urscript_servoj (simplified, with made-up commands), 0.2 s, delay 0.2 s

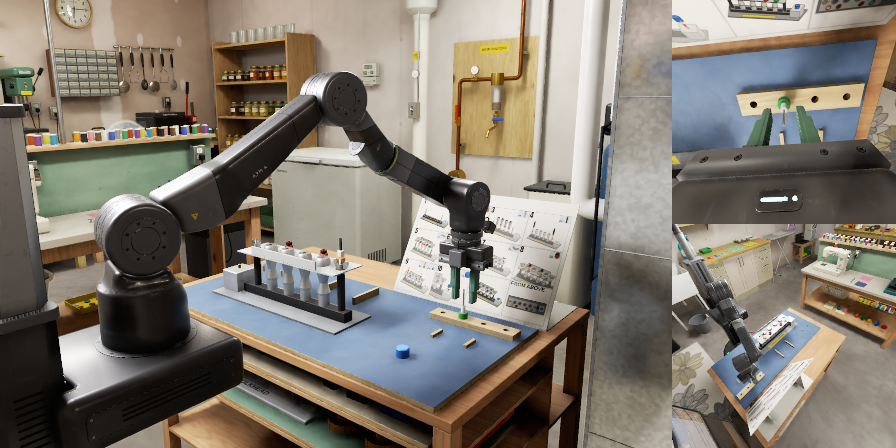R joints 15 68 50 0 62 -16, 696 -239 79, 0 0 -100, 1 -100 0, 32. Torso joints 479. Base. Camera -365 -853 524, 71 67 -22, 68 -73 -2
servoj([0.2647, 1.1887, 0.8660, 0.0031, 1.0897, -0.2736])
rq_move(180)
set_torso([0.479])
set_base([0.000, 0.000, 0.0000])

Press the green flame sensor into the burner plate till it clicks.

servoj([0.2647, 1.2409, 0.8618, 0.0031, 1.0407, -0.2739])
